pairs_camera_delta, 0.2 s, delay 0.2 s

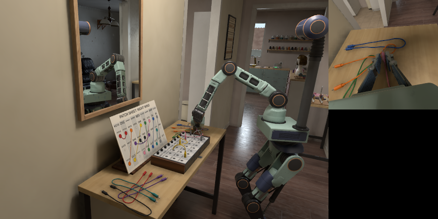R 252 146 1786, 9 41 91, 99 8 -13, 18. Base. Camera 1450, 3 -96 -28

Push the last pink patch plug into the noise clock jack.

position x=+0 y=-1 z=+2 grip=-18 | base forward=+0 left=+0 turn_left=+0.0
